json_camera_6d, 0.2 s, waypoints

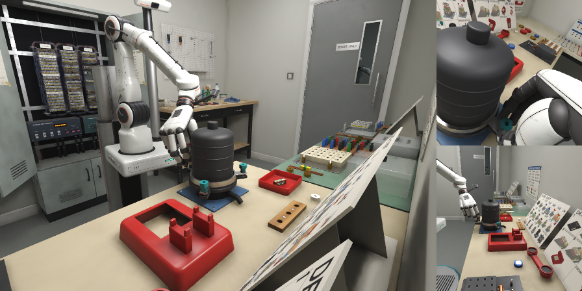R -96 49 789, 23 96 17, -43 26 -86, 18, tips 21 46 177, 34 85 179, 9 86 178, -14 57 90, -30 56 81. Base. Camera 361, 1 -96 -29
{"arm": {"position": [-0.096, 0.049, 0.789], "rotation": [0.873, -0.119, -0.473, -0.433, 0.259, -0.863], "gripper": 0.018, "thumb": [0.021, 0.046, 0.177], "index": [0.034, 0.085, 0.179], "middle": [0.009, 0.086, 0.178], "ring": [-0.014, 0.057, 0.090], "little": [-0.030, 0.056, 0.081]}, "base": [0.000, 0.000, 0.000]}

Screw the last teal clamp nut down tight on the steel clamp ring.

{"arm": {"position": [-0.094, 0.049, 0.789], "rotation": [0.292, 0.025, -0.956, -0.954, 0.078, -0.290], "gripper": 0.003, "thumb": [0.022, 0.063, 0.172], "index": [0.032, 0.077, 0.176], "middle": [0.009, 0.080, 0.176], "ring": [-0.014, 0.058, 0.084], "little": [-0.030, 0.058, 0.076]}, "base": [0.000, 0.000, 0.000]}
